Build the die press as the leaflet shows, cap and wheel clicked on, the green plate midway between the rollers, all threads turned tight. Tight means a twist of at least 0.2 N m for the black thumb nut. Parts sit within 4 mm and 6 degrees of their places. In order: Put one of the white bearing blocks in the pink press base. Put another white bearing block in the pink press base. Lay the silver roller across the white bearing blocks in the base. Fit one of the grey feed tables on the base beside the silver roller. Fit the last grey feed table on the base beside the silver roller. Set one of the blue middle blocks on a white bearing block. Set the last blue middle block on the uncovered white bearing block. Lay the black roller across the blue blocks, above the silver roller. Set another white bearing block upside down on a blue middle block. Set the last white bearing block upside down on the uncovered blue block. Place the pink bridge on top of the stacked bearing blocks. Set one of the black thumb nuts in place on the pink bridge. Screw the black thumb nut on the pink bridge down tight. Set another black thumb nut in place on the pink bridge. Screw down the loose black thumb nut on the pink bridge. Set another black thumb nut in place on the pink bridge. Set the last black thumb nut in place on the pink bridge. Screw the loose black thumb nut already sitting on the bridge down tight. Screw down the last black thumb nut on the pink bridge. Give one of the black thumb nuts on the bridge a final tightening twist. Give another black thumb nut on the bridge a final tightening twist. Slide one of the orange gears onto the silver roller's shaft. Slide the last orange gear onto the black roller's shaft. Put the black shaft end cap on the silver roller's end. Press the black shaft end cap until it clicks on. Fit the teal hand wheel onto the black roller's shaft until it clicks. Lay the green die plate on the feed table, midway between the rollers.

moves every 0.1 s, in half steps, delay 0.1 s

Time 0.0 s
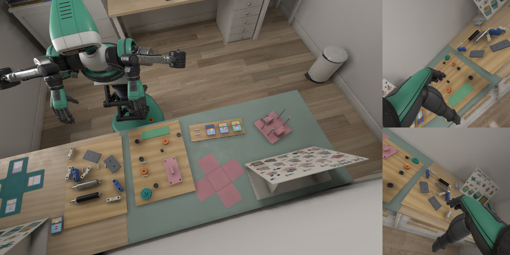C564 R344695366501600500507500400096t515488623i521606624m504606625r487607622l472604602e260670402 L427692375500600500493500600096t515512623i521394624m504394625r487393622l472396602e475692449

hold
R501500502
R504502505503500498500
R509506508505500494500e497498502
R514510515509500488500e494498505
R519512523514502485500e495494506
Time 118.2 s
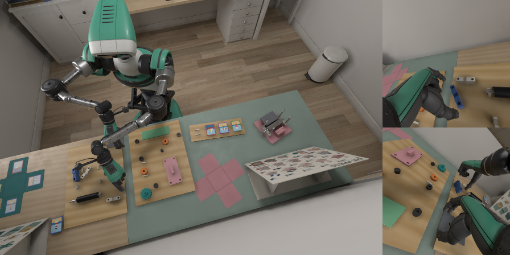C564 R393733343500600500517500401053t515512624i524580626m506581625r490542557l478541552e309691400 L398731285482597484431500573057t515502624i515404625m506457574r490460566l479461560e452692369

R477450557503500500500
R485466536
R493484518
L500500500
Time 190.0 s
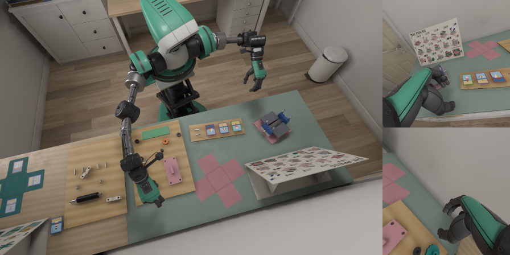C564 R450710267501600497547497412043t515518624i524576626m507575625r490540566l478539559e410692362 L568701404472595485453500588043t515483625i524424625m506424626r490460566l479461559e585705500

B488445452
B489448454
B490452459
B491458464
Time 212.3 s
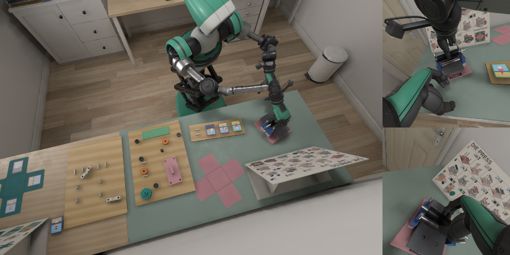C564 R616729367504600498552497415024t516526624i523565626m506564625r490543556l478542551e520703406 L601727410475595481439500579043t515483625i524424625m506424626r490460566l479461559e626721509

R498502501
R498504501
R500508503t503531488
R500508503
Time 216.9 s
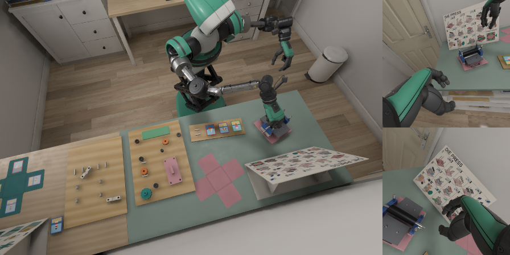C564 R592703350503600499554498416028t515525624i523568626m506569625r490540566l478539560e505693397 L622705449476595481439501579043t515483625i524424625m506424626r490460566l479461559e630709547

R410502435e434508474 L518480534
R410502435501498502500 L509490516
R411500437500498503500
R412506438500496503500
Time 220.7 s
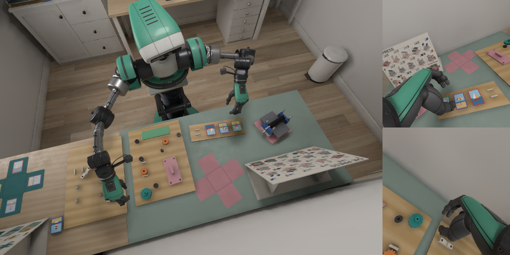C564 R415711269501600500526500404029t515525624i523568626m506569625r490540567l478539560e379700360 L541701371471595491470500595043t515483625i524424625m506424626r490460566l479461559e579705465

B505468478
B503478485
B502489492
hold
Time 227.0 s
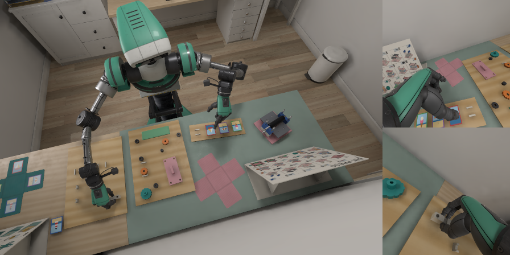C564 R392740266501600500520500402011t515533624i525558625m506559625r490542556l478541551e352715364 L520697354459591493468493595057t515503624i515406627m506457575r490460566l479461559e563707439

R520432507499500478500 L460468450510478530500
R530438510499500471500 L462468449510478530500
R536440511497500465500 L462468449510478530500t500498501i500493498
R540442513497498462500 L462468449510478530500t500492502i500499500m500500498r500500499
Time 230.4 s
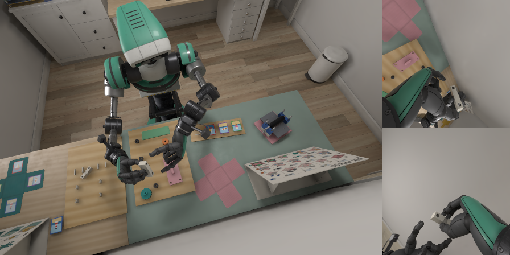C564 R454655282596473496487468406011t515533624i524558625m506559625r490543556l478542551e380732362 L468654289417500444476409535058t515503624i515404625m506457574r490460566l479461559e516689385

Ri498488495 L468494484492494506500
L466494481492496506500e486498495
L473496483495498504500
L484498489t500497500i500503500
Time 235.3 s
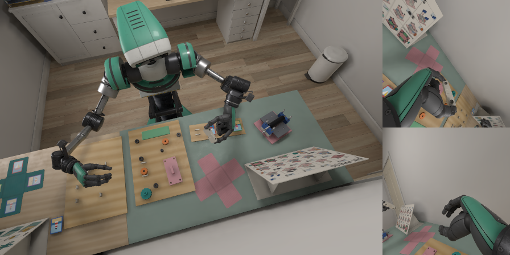C564 R408685286591539514532452418028t515525625i524569625m506568625r490540566l479539560e352727368 L517667322417521449451428550043t515492624i515414625m506455563r490458556l478458551e551706411

R436548515488490534500e467474509 L589524563497504480500e539506573
R436546515488490534500e468474511 L588524562496506481500
R438546514489490536500e473476507 L589524563496506481500
R438548514489488536500e478480507 L589526563497506480500
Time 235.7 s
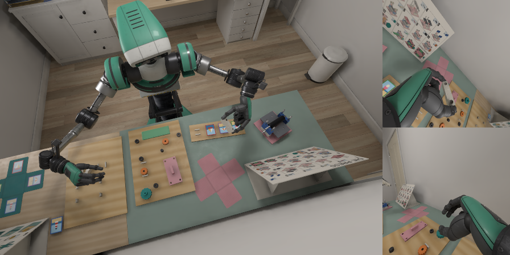C564 R392698290575564515552457426028t515525625i524569625m506568625r490540566l479539560e345722370 L538673337419533451442440555043t514492624i515414625m506455563r490458556l478458551e559708426

R440550512489488536500e477482509 L588526562496506478500
R438548514488490534500e477484512 L588524562496504478500
R439548515486490535500 L588524565497504480500
R439548515486488535500 L589524566496506481500
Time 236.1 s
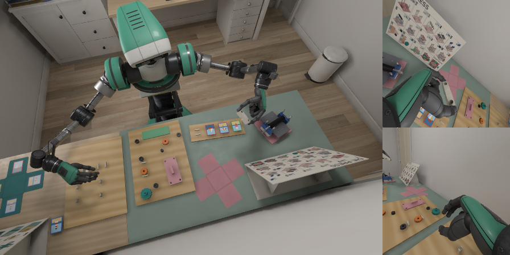C564 R378709293555583514567466434028t515525625i524569625m506568625r490540566l479539560e340718372 L558679350424544453435451558043t514492624i515414625m506455563r490458556l478458551e564709442

R439550515489488536500 L588526565496506481500
R439550515489490536500 L588528565497504480500e498512541
R439550515488490534500 L586528563496504478500
R439550515488490534500 L586528563496506478500
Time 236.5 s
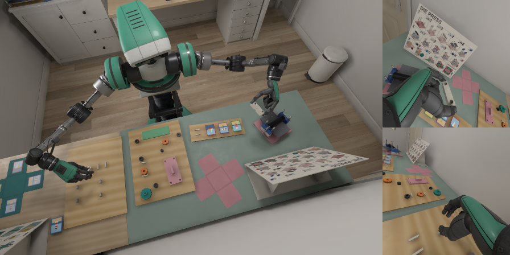C564 R364721296530595509580480443028t515525625i524569625m506568625r490540566l479539560e335716376 L577685364429554454431463562043t514492624i515414625m506455563r490458556l478458551e564709455

R442550516489490533500 L586528563497506480500
R448546514490490530500 L585528564497504480500
R454540512490492527500 L585530564497504480500
R467528509494494519500 L586530563497506480500
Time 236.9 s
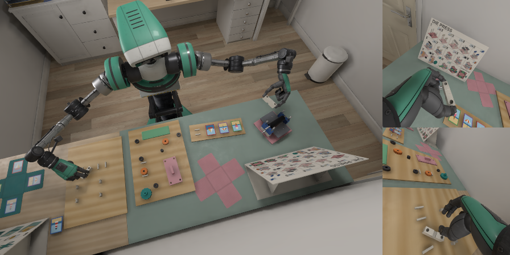C564 R352730298510599503586493449028t515525625i524569625m506568625r490540566l479539560e330716382 L593690376436562455429475566043t514492624i515414625m506455563r490458556l478458551e563714458

R479516505496496511500 L585528561497506480500
L585528561497504480500
R498500501500500503500 L585528561497504480500
L581528559497504480500
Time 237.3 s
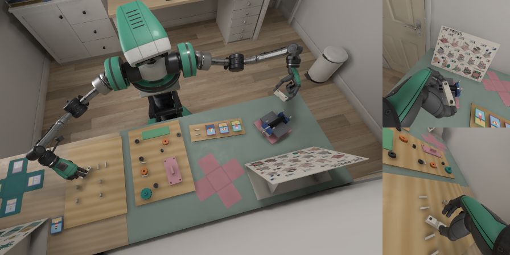C564 R347735299500600500588500452028t515525625i524569625m506568625r490540566l479539560e327716385 L613696389444570455429487569043t514492624i515414625m506455563r490458556l478458551e564712460

L576524556497504480500
L558520542498504484500
L537512527498502491500
L520506513499500496500
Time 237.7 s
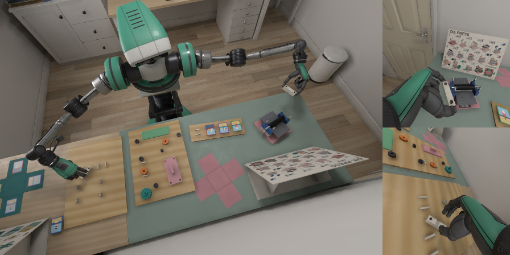C564 R347734299499600500588501452028t515525625i524569625m506568625r490540566l479539560e327716385 L630701402453576455431499572043t514492624i515414625m506455563r490458556l478458551e565704462

hold
R500500500 L500500500
hold
hold
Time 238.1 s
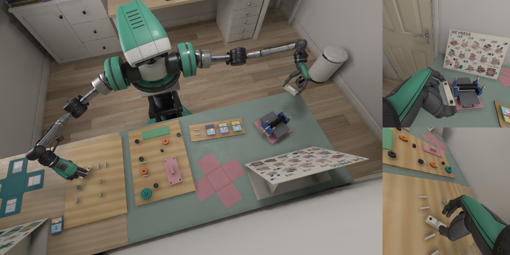C564 R347734299499600500588501452028t515525625i524569625m506568625r490540566l479539560e327716385 L631702403454576455431500572043t514492624i515414625m506455563r490458556l478458551e565702462

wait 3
R499500498
L499498498
R498500501
hold
hold
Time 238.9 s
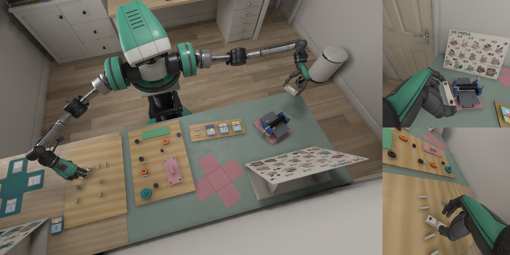C564 R347734299499600500588501452028t515525625i524569625m506568625r490540566l479539560e327716385 L631702402454576455430500572043t514492624i515414625m506455563r490458556l478458551e565703462

R500512500
R501528502500500497500
R500544503 Lt503469496r500499500
R498548504499500498500
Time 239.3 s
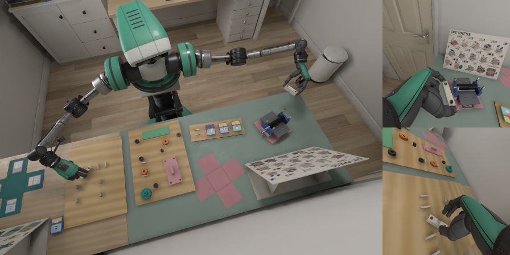C564 R347738299500600500588500452028t515525625i524569625m506568625r490540566l479539560e327717386 L631702402454576455430500572043t514492624i515414625m506455563r490458556l478458551e565703462

R500538503
R500524500t500503500i500497500m500497500
R500512500t500506500i500495500m500495500
R500506500i500495500
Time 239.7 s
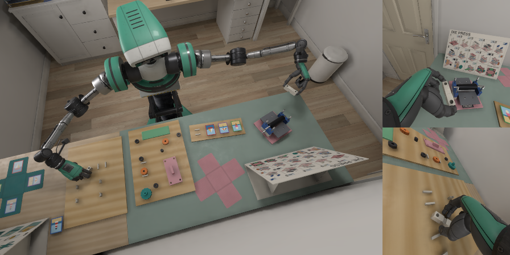C564 R347745300500600499588499452028t515525625i524569625m506568625r490540566l479539560e326719388 L631702402454576455430500572043t515492625i515414625m506455563r490457556l478458551e565703462

Rt500505500i500494500m500495500
Rt500505500i500495500m500495500
Rt500505500i500494500m500495500
Rt500500499i500494500m500498500
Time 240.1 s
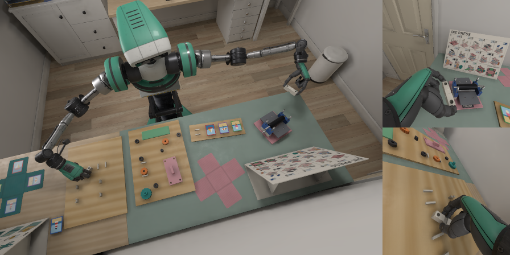C564 R347746300500600500588499452015t515532625i524562626m506562625r490540566l479539560e326719389 L631702402454576455430500572043t515492625i515414625m506455563r490457556l478458551e565703462

Rt501507498i499496499m500497499l500500499
Rt502516495i498494497m499494497r500500497l500500497
Rt503523492i498493496m499492495l501500497
Rt502521493i499492497r500500497
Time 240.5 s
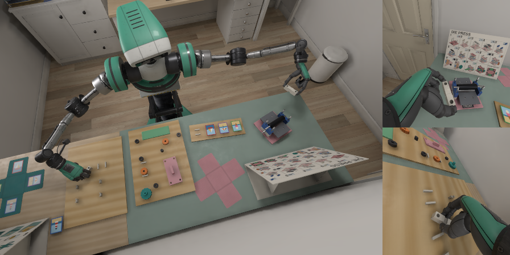C564 R347746300500600500588499452012t515533624i524559626m506560625r490540565l479539559e326719388 L631702402454576455430500572043t515492625i515414625m506455563r490457556l478458551e565703462

Ri499489497m500491496r500500497l501501497
hold
R500498500i498489496m500490496r500500497 L500504500
R500494500r500500497l500500498 L495526496498498501500
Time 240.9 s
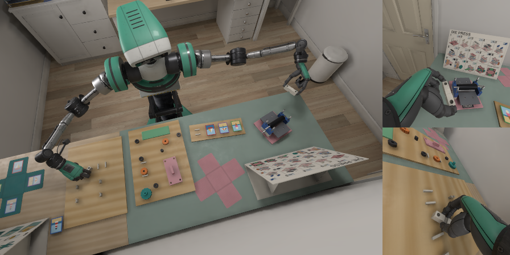C564 R347746300500600500588499452011t515534624i524560626m506561625r491540561l479540555e326719388 L631702402454576455430500572043t515492625i515414625m506455563r490457556l478458551e565703462

R500486500 L492546493496496501500
R500470500r500501497l500500498 L496538498
R502454503500502500500
R512442509500506497500
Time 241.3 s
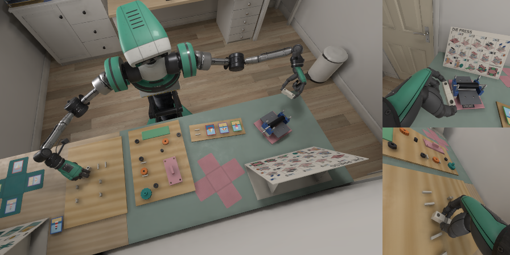C564 R347744300501600500588499452011t515534624i524559625m507560625r491540559l479540553e326719388 L630708401454575452429502571043t515492625i515414625m506455563r490457556l478458551e564712460

R526438515504512495500t503520493r499501499l500501499
R546442525505520494500
R561446532507526492500e476480528
R570450538509530488500r500502499l500501499
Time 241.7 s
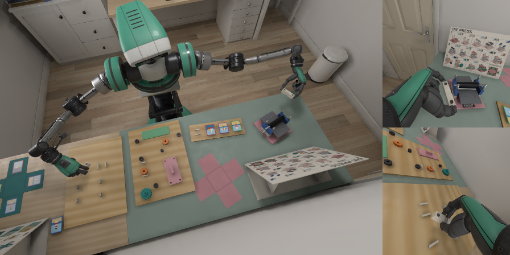C564 R353731303503600501583498444011t515534624i524559625m507560625r490541557l479541552e325716389 L630708401455575453429502571043t515492625i515414625m506455563r490457556l478458551e564712461

R574452542509532488500
R574452542509534488500
R575454541509534488500
R575454541509534488500
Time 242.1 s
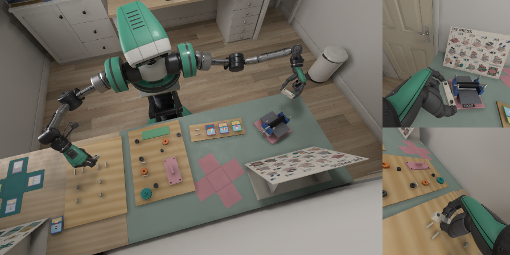C564 R369720312511599505567496426011t515534624i524559625m507560625r490543556l478542551e320710396 L630708401454575453429502571043t515492625i515414625m506455563r490457556l478458551e564712461

R575452541509534488500
R575452541509534488500
R573452541510532487500
R570454538509532488500
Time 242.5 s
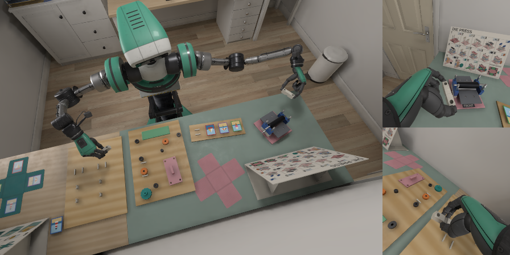C564 R386710321520598507546497411011t515534624i524559625m507560625r490543556l478542551e319706396 L630708402454575453429502571043t515492625i515414625m506455563r490457556l478458551e564712461

R563458535507528490500
R549468529507522492500
R531480519504514495500
R516490508502506496500
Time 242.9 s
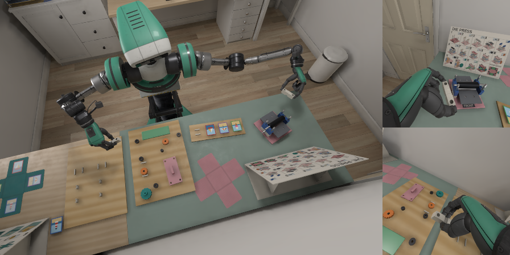C564 R399702328529595507527499404011t515534624i524559625m507560625r490543556l478542551e324708388 L630709401454575453429502571043t515492625i515414625m506455563r490457556l478458551e564712460

hold
hold
hold
hold
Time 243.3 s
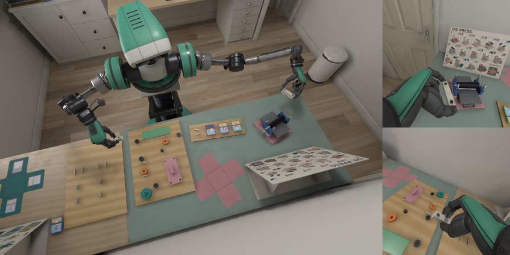C564 R401700329531595507524500403011t515534624i524559625m507560625r490543556l478542551e325708386 L630709401454575453429502571043t515492625i515414625m506455563r490457556l478458551e564712461

B498502496
B493510483
B487520467
B482528454
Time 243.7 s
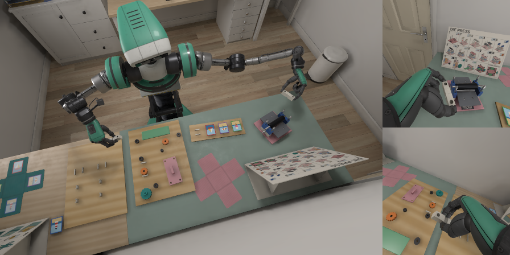C564 R399701330531595507522500403011t515534624i524559625m507560625r490543556l478542551e325708390 L630708398454576454431502572043t515492625i515414625m506455563r490457556l478458551e565712459

B479531448
B480529450
B484523460
B490514475
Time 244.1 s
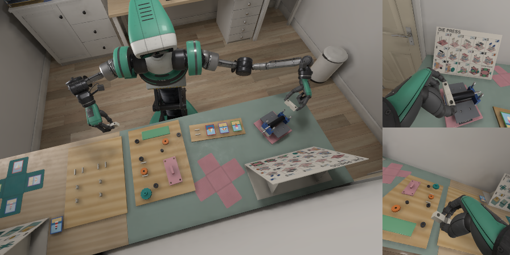C564 R392700351531595501507499400011t515534624i524559625m507560625r490543556l478542551e326708417 L630709381446575461443502582043t515492625i515414625m506455563r490457556l478458551e574712451

hold
hold
hold
hold
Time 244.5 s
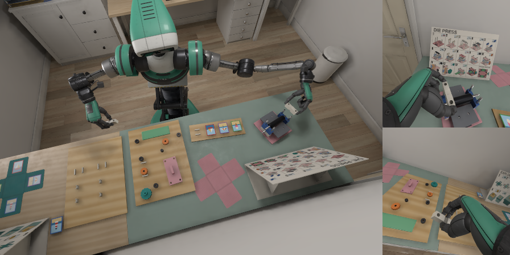C564 R390700354531595501504499400011t515534624i524559625m507560625r490543556l478542551e327708425 L629709377445575463445502584043t515492625i515414625m506455563r490457556l478458551e577712448

hold
hold
hold
hold
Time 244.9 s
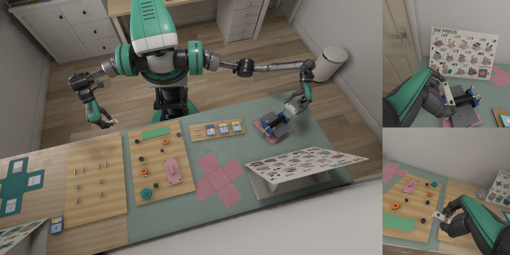C564 R390700354532595501504499400011t515534624i524559625m507560625r490543556l478542551e327708425 L629709377446575463445502584043t515492625i515414625m506455563r490457556l478458551e577712448

L500520500
L500538500
L502540499
L502526499
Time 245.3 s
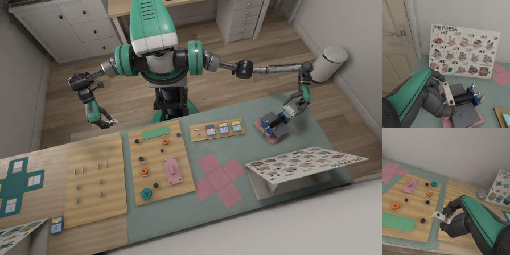C564 R390700354532595501504500400011t515534624i524559625m507560625r490543556l478542551e327708425 L629714377446575463445502584043t515492625i515414625m506455563r490457556l478458551e576715448

L500512500t501470495
hold
hold
hold
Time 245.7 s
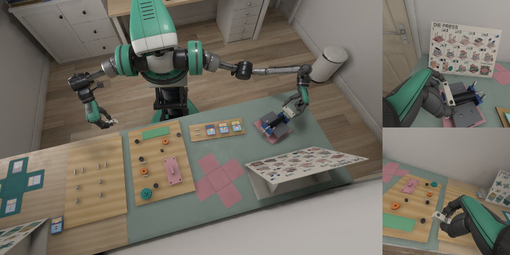C564 R390700354532595501504500400011t515534624i524559625m507560625r490543556l478542551e327708425 L630716377446575463445502584043t515492624i515414625m506455563r490457556l478458551e575717448

hold
hold
hold
hold
hold
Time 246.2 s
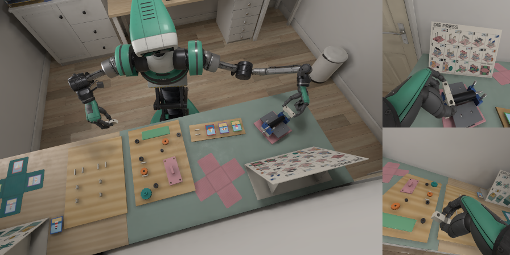C564 R390700354532595501504500400011t515534624i524559625m507560625r490543556l478542551e327708425 L630716377446575463445502584043t515492624i515414625m506455563r490457556l478458551e575717448

hold
hold
hold
hold
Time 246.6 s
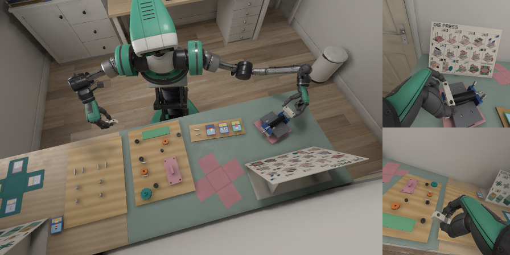C564 R390700354532595501504500400011t515534624i524559625m507560625r490543556l478542551e327708425 L630716377446575463445502584043t515492624i515414625m506455563r490457556l478458551e575717448

hold
hold
hold
hold
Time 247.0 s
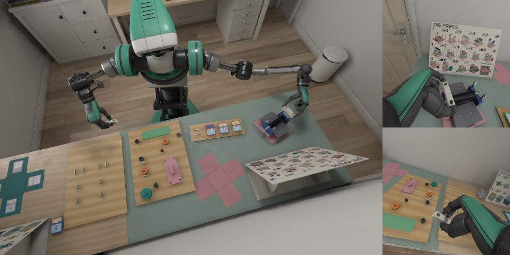C564 R390700354532595501504500400011t515534624i524559625m507560625r490543556l478542551e327708425 L630716377446575463445502584043t515492624i515414625m506455563r490457556l478458551e575717448

L499502498502500499500
L499500498
L500500497503500498500
L500500497
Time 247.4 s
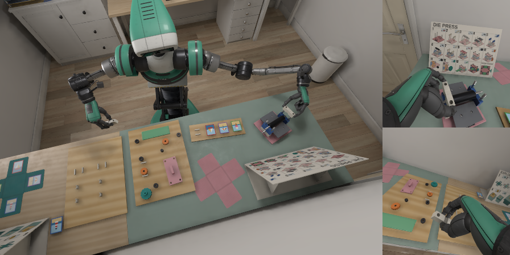C564 R390700354532595501504500400011t515534624i524559625m507560625r490543556l478542551e327708425 L629716377446576463445502584043t514492624i515414625m506455563r490457556l478458551e575717448

Rt504520492 L499500498502502499500
L499502498500502497500
L500504500t503470496
L500506500
